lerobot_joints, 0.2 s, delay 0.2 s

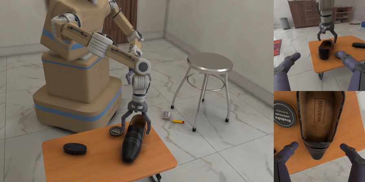R joints 115 30 -124 55 -67 6 112, 563 -451 337, 2 -24 -97, 99 11 0, 100, tips 0 -58 146, 0 58 147. L joints 67 7 -81 88 1 -19 135, 490 -177 441, 43 -87 -23, -90 -45 0, 90, tips 0 54 146, 0 -53 146. Torso joints 21. Camera 822 -1310 1089, -25 82 -51, 95 31 4
{"right_j1.pos": 114.9, "right_j2.pos": 30.2, "right_j3.pos": -123.8, "right_j4.pos": 54.9, "right_j5.pos": -67.4, "right_j6.pos": 6.1, "right_j7.pos": 112.0, "right_grip.pos": 79, "right_thumb_x.pos": 0.0, "right_thumb_y.pos": -58.5, "right_thumb_z.pos": 145.9, "right_index_x.pos": 0.0, "right_index_y.pos": 58.1, "right_index_z.pos": 146.8, "left_j1.pos": 67.0, "left_j2.pos": 6.7, "left_j3.pos": -80.5, "left_j4.pos": 88.4, "left_j5.pos": 0.8, "left_j6.pos": -19.2, "left_j7.pos": 134.6, "left_grip.pos": 72, "left_thumb_x.pos": 0.0, "left_thumb_y.pos": 53.6, "left_thumb_z.pos": 145.9, "left_index_x.pos": 0.0, "left_index_y.pos": -53.4, "left_index_z.pos": 146.3, "t1.pos": 20.7}

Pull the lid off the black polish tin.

{"right_j1.pos": 122.6, "right_j2.pos": 36.3, "right_j3.pos": -121.7, "right_j4.pos": 68.4, "right_j5.pos": -72.4, "right_j6.pos": 3.5, "right_j7.pos": 109.9, "right_grip.pos": 71, "right_thumb_x.pos": 0.0, "right_thumb_y.pos": -52.5, "right_thumb_z.pos": 146.9, "right_index_x.pos": 0.0, "right_index_y.pos": 49.1, "right_index_z.pos": 147.8, "left_j1.pos": 63.0, "left_j2.pos": 4.2, "left_j3.pos": -86.0, "left_j4.pos": 85.2, "left_j5.pos": 4.0, "left_j6.pos": -15.8, "left_j7.pos": 130.5, "left_grip.pos": 71, "left_thumb_x.pos": 0.0, "left_thumb_y.pos": 53.9, "left_thumb_z.pos": 145.9, "left_index_x.pos": 0.0, "left_index_y.pos": -53.1, "left_index_z.pos": 146.3, "t1.pos": 20.8}
